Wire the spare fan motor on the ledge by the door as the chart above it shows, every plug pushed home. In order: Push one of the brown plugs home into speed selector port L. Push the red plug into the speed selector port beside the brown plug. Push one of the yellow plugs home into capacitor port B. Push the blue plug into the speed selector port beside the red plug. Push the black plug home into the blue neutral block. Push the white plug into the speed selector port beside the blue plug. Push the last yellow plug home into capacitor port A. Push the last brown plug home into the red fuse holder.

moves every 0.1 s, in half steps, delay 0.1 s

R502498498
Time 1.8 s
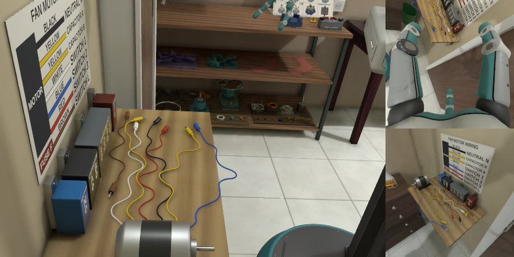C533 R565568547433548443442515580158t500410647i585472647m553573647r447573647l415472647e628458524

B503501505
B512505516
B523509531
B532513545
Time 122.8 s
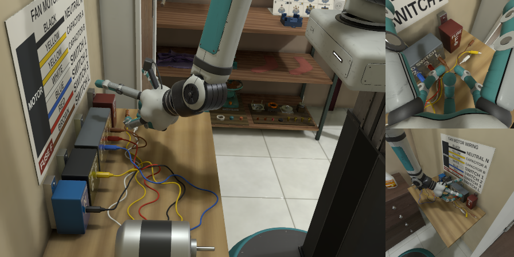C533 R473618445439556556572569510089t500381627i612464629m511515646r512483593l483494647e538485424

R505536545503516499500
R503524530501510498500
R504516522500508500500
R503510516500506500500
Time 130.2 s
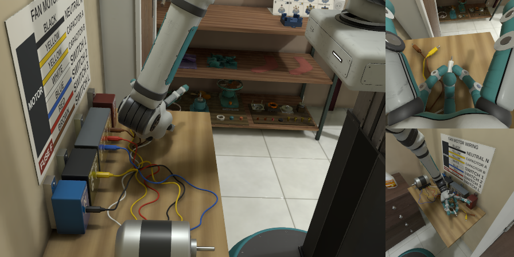C533 R485629460507556583554567450086t500381627i612464629m508509644r512483593l488496645e527507428

hold
hold
hold
R507496492499488497500
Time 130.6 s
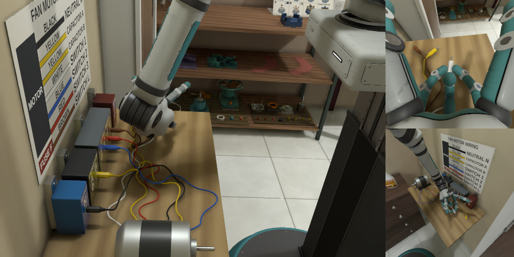C533 R486627459508556583554567450086t500381627i612464629m509509644r512483593l488496645e528504427

R510494480499476497500
R513492473501468498500
R511492470501464496500
R511492470499462496500
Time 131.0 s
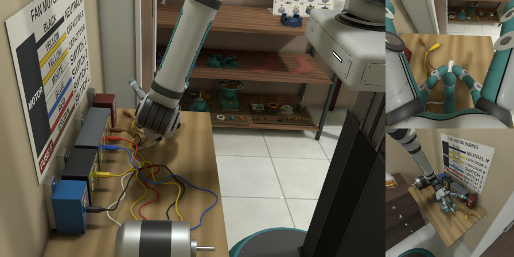C533 R487626454493556583564566461086t500381627i612464629m509509644r512483593l488496645e531500424

R511492470499462497500
R511492470501464498500
R509492471501464496500
R509492471501464496500
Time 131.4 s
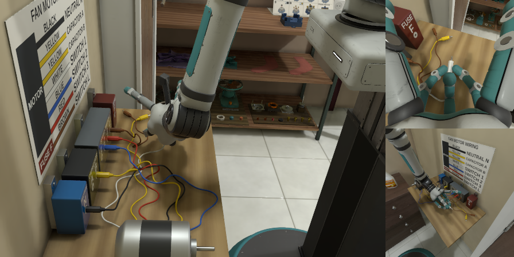C533 R488625447471556578574564481086t500381627i612464629m509509644r512483593l488496645e537495418

R506492473501462498500
R504494472503462499500
R504494472503464497500
R502496473503464497500
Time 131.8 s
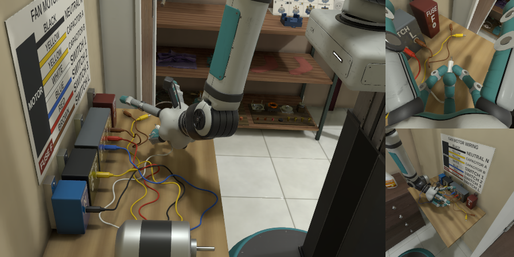C533 R489624440452556568578563504086t500381627i612464629m509509644r512483593l488496645e541491414

R499496475501462498500
R499496477501462498500
R496496478503464497500
R494498477505464497500
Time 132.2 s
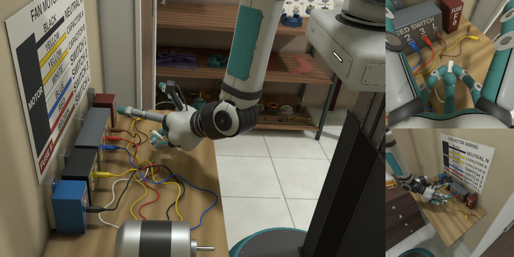C533 R488623434437556554575561525086t500381627i612464629m509509644r512483593l488496645e544488413

R493498477503462499500
R490498478503462499500
R488500479504464499500
R486500479504464499500
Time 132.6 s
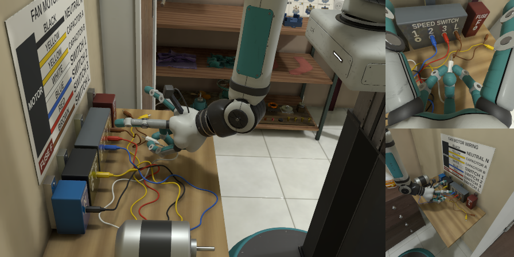C533 R486623428425556536566558547086t500381627i612464629m509509644r512483593l488496645e544487414

R486500477503462499500
R486502479502462501500
R483502480504462501500
R481502481504464501500
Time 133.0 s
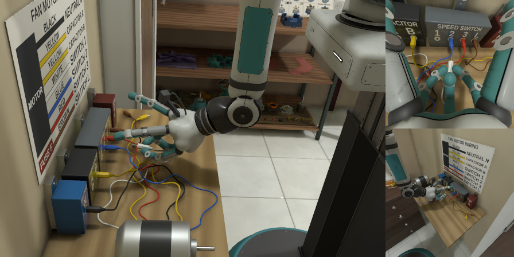C533 R481624421418555513548556568086t500381627i612464629m509509644r512483593l488497645e541488417

R479504481504466501500
R481506486502474501500
R481504492502482501500
R482504497500490500500
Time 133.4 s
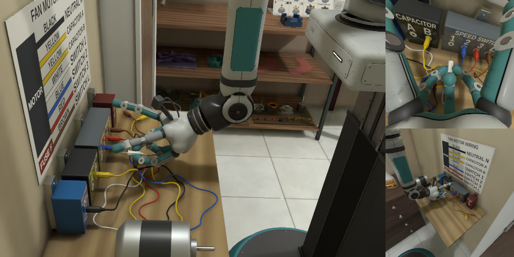C533 R477626417416555496532554578086t500381627i612464629m509509644r512483593l488497645e537489423

R485506500
hold
hold
hold
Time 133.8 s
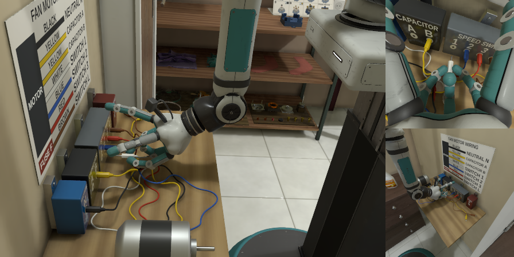C533 R474627416417555494529554579086t500381627i612464629m509509644r512483593l488497645e535491425

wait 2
R492496498500506500500
R485496495502510501500
R485498495502508501500
R485500500
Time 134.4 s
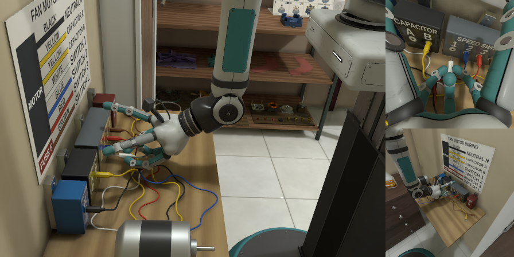C533 R472626416416555496532554578086t500381627i612464629m509509644r512483593l488497645e536491423

R484500503
R487500502
R489500501
R491502501
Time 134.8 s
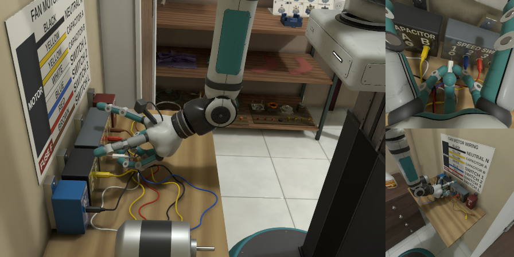C533 R468627415416555499533553578086t500381627i612464629m509509644r512483593l488497645e535492424

R492502504
R492502504
R491500501
R493498502
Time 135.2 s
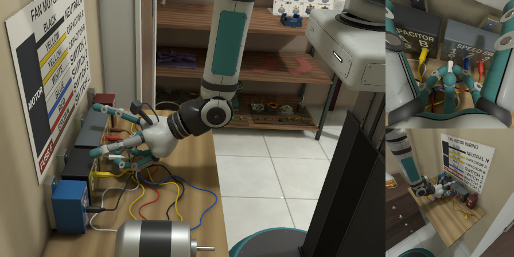C533 R466628416416555499533553578086t500381627i612464629m509509644r512483593l488497645e534493424

hold
R499498502
hold
hold
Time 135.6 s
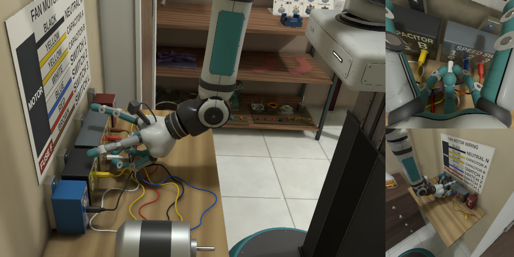C533 R465628416416555499533553578086t500381627i612464629m509509644r512483593l488497645e534493425

hold
R497498501
R494496500
R491496501
R491498501
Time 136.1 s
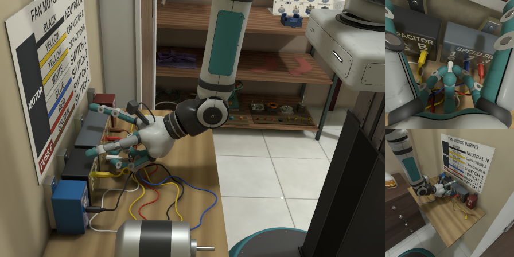C533 R464628416416555499534553578086t500381627i612464629m508510644r512483593l488497645e534493425

hold
hold
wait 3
R502496501
R506496500497500501500
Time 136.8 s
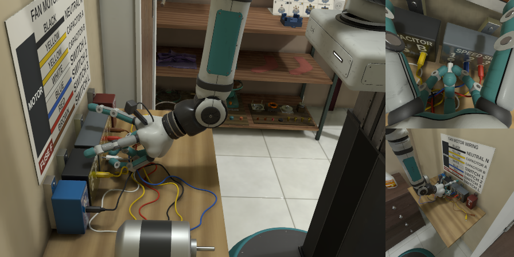C533 R464628416416555499534553578085t500381627i612464629m507509644r512483593l488497645e533493425

R512496502
R519492506
R529470520494502500500
R534450538486504498500
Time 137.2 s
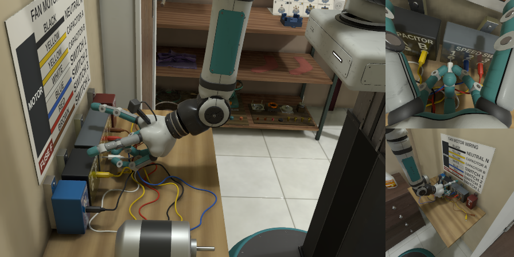C533 R466627416416555498533554577085t500381627i612464629m508509644r512483593l488497645e534492425

R522442563480506496500
R504446581476506497500
R490454591473506498500
R484462593473506498500
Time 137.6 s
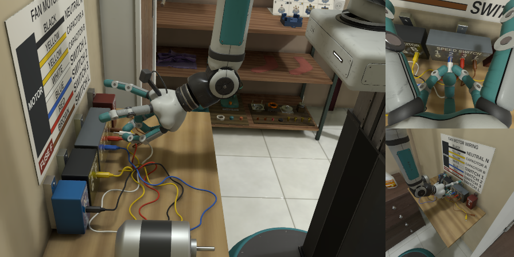C533 R470616428417556494537563568085t500381627i612464629m508509644r512483593l488496645e536480437

R465470585475506499500
R448480572479506500500
R443496549485504502500
R451508531491502501500
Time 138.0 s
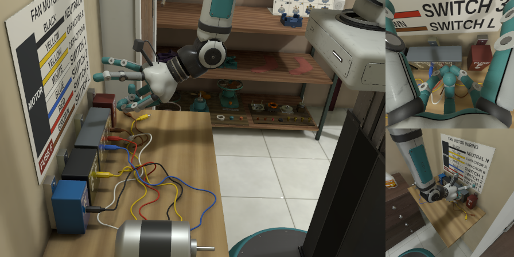C533 R464610444417555488541573555082t500381627i612464629m505506642r512483593l492499643e536476456

R470512516
R487512508
R497510503
R499508502
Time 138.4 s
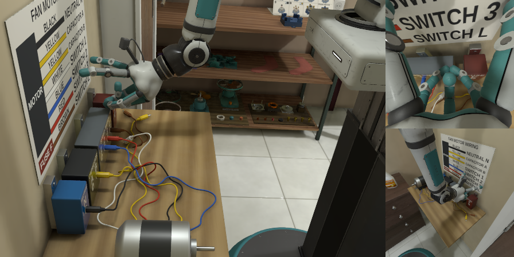C533 R454612450417554486541576550082t500381627i612464629m505506642r512483593l492499643e533480460

R502506501
R502506501
hold
Rm498498499
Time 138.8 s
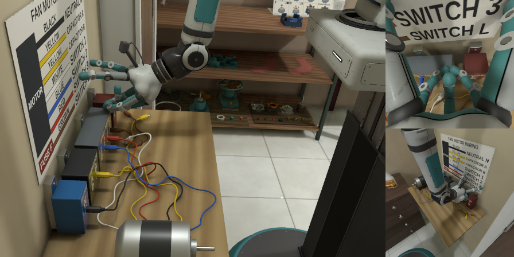C533 R454614450417554486541576550082t500381627i612464629m505506642r512483593l492498643e531482460

Rm497497498l502501499
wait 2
R511488499501504498500
R523478494501508496500
R538480487507516492500
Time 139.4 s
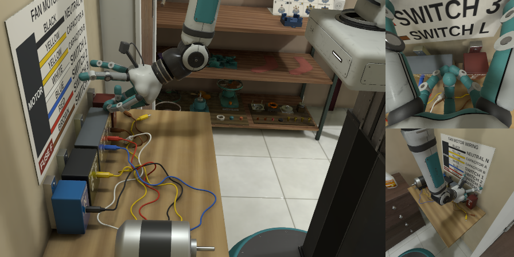C533 R455614450417554487542576550081t500381627i612464629m504505641r512483593l493498643e532481459

R551492478511526485500
R553504472513528479500
R546512472512528476500
R535520475510526474500
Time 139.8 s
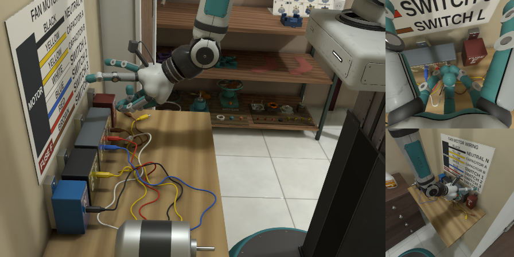C533 R465612446423563504557567547081t500381627i612464629m504505641r512483593l493498643e538474448

R528526477508524473500
R522524482505520476500
R515520486504514480500
R511514491502510486500
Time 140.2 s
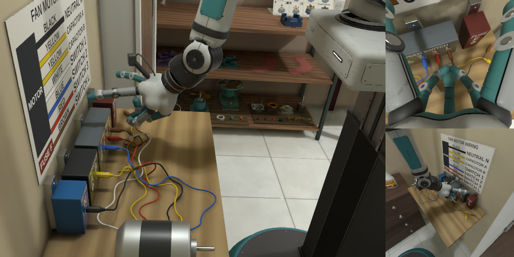C533 R471617441436574519575554539081t500381627i612464629m504505641r512483593l493498643e541474439

R508508496500508492500
R504502499
hold
hold
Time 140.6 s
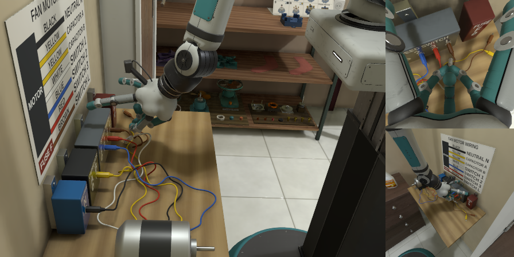C533 R473620439445580525582546535081t500381627i612464629m504505641r512483593l493498643e541475436

hold
Rm504506505l494498504
hold
Rm504506505
hold
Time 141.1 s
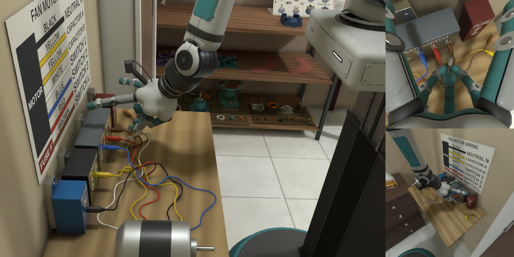C533 R473620439445580525582546535084t500381627i612464629m506508645r512483593l489497645e541475436

Rm501502501
hold
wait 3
R503510503501504498500
R503522505501508498500
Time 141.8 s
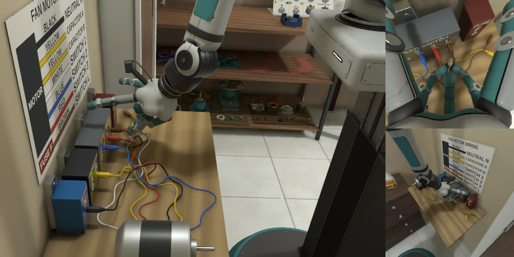C533 R473620439445580525582546534087t500381627i612464629m508511647r512483593l487496647e541475436

R499526504500508500500
R497524503500506500500
R499520504500504500500
R499518504
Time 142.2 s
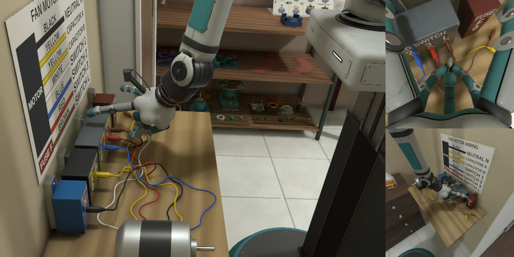C533 R472626440447580528584545530087t500381627i612464629m508511647r512483593l487496647e538479435

R499514504
R499508502
R501502503
hold
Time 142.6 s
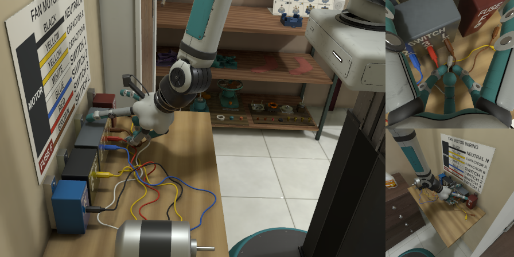C533 R472629440447580529584545529087t500381627i612464629m508511647r512483593l487496647e536482434

hold
hold
R497498501
R495498503499502502500
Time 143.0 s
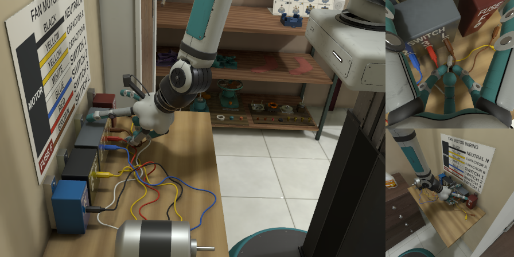C533 R472629440447580528584545529087t500381627i612464629m508511647r512483593l487496647e536483434

R494500505
R496500505500500500500
hold
hold
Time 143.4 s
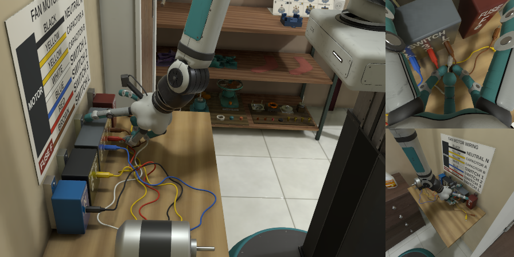C533 R470630441447580529584546529087t500381627i612464629m508511647r512483593l487497647e535483434

hold
Rm493490493l512502493
hold
Rm493490493l512503493
Rm492491492l511504492
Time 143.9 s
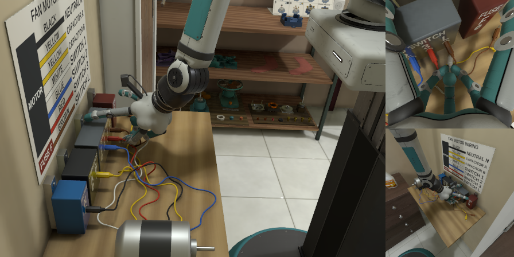C533 R470630441447580529584545529083t500381627i612464629m506506644r512483593l492497643e535483435

Rm491492492
Rl510506492
Rl510507492
hold
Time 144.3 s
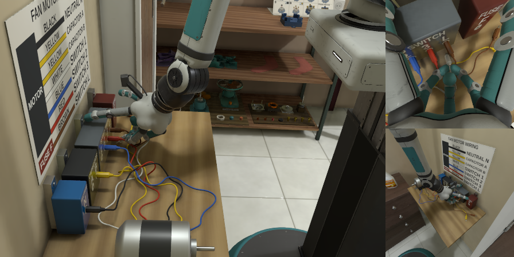C533 R470630441447580529584545529082t500381627i612464629m506505643r512483593l493496643e535483435

hold
R508488500
R515476500497500501500
R525470499
R536472499497498501500
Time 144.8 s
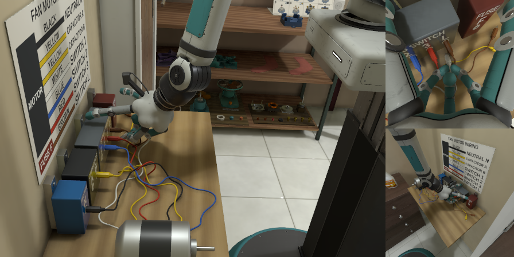C533 R472627440447580528584546529082t500381627i612464629m506505643r512483593l493496643e537481435

R545482495496498501500
R551492497496498501500
R551500497
R551502497498498499500
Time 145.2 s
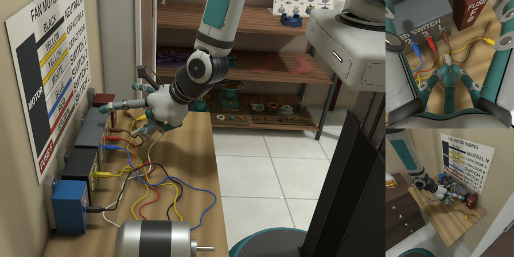C533 R481624439446580525583547529082t500381627i612464629m506505643r512483593l493496643e541475434

R549510496496498499500
R542518499496498499500
R532522499498498499500
R521522500
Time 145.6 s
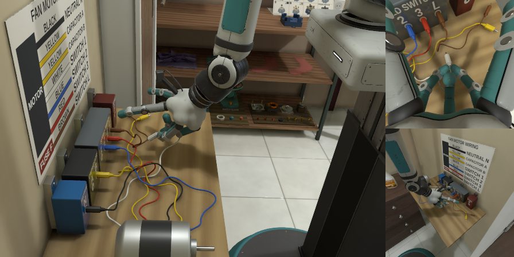C533 R491626438446581523583548529082t500381627i612464629m506505643r512483593l493496643e542475432

R510518501
R506512502
R504506501
hold
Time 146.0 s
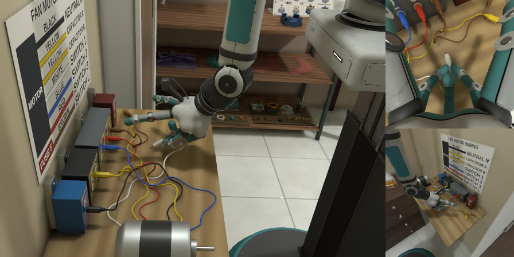C533 R494630438446581523583548529082t500381627i612464629m506505643r512483593l493496643e540479430

hold
hold
Rm503505500l494498500
hold
Rm504505500
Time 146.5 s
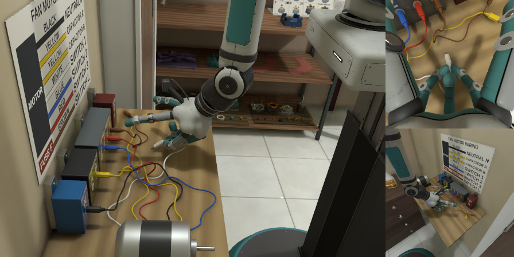C533 R494631438446581523583547529083t500381627i612464629m506505643r512483593l493497642e540479430

Rm503505500l494498500
Rm505508503l491498503
Rm503507504
Rl495499504
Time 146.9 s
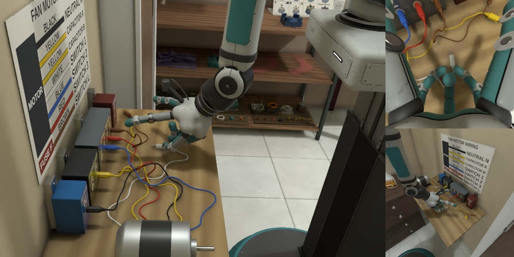C533 R494631438446581523583547529089t500381627i612464629m511513644r512483593l484494644e540479430

hold
hold
R500502506503496509500
R499506510508490521500
R499510510510488528500
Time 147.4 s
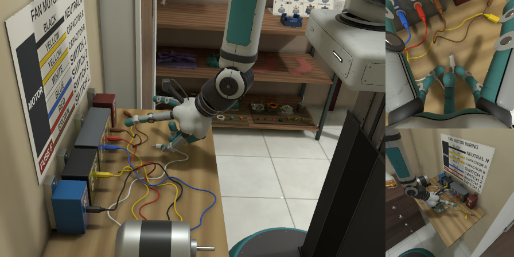C533 R494631438443579523581549531091t500381627i612464629m512517646r512483593l480493647e539480429

R499512510509486530500
R499512510508488528500
R497512510507490525500
R498514508505492518500
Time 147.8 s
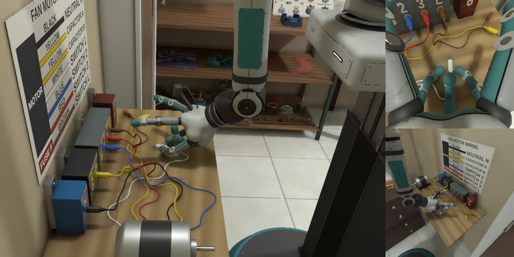C533 R492633440426564522566562542091t500381627i612464629m512517646r512483593l481493647e535491425

R500514506503494511500
R501510504
R501506503
R499504502m499501501l499502500
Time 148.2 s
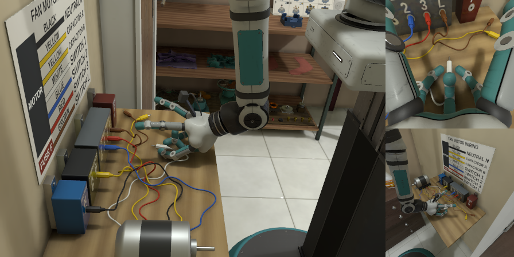C533 R492636441420556520558567546091t500381627i612464629m513516646r512483593l481492646e531500424

R499502502m498502502l498504501
R499500502500500500500m496504502l497505501
Rm495506502l495507502
R501502503m494508502l494508502
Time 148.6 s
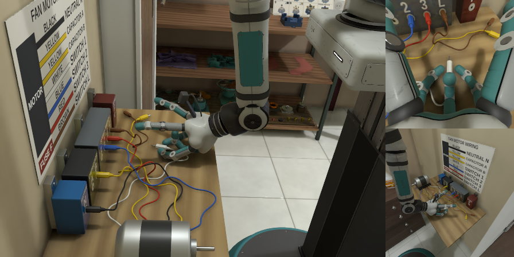C533 R491636441419556520558567546090t500381627i612464629m513514647r512483593l482493646e531500424

Rm495509501l493508502
Rm492499500l504507500
Rm491491494l511505494
hold
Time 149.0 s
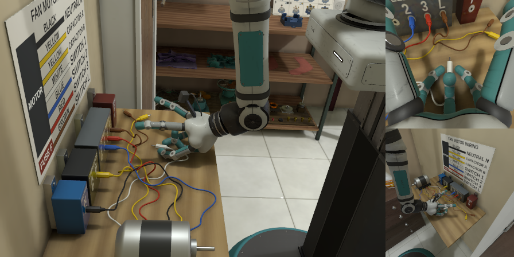C533 R491636441419555520557568546090t500381627i612464629m512516647r512483593l482494647e531500423

Rm496496496l505502496
Rm495500498l503505498
Rm494499498l504505497
Rl505505497
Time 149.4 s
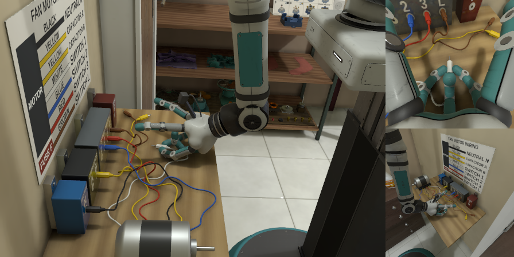C533 R491637441419556520558567546086t500381627i612464629m508510645r512483593l488496644e531500424

Rm494498497
hold
hold
R501488503
R502476501
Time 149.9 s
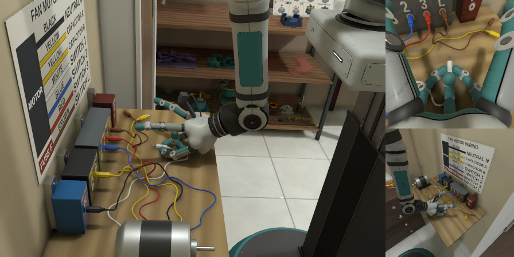C533 R491636441419556520558567546086t500381627i612464629m508510645r512483593l488497644e531500424

R499466497
R497462495
R496464492
R497472495
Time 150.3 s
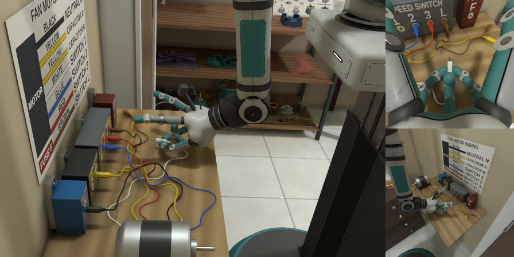C533 R491631440419556520558567546086t500381627i612464629m507512645r512483593l487498644e534494424

R499484497
hold
hold
R493494481504492499500
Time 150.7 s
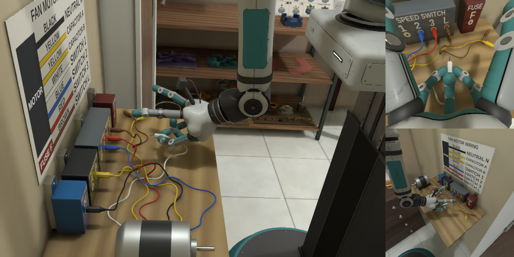C533 R490627439420556520558567546086t500381627i612464629m507512645r512483593l487498644e536490424

R483488459511484499500
R475482440517478499500
R467482431520474498500
R461488431517476499500
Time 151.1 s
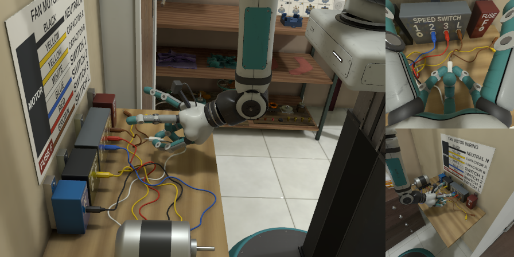C533 R487625431418555516553562557087t500381627i612464629m507512645r512483593l487498644e538488421

R460496439515480498500
R463504457511486499500
R467506477506492500500
R478508491
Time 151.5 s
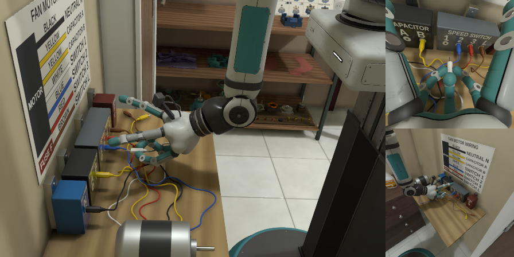C533 R477624417417555510544554572087t500381627i612464629m507512645r512483593l487498644e540488418

R485506500
R493502502
hold
hold
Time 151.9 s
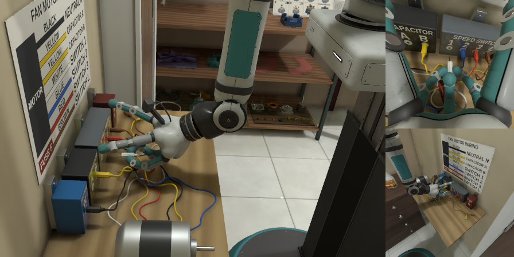C533 R473625416417555509543553573087t500381627i612464629m507512645r512483593l487498644e539490418

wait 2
R496498501499500504500
R487500500498498506500
R484502499
R483500501
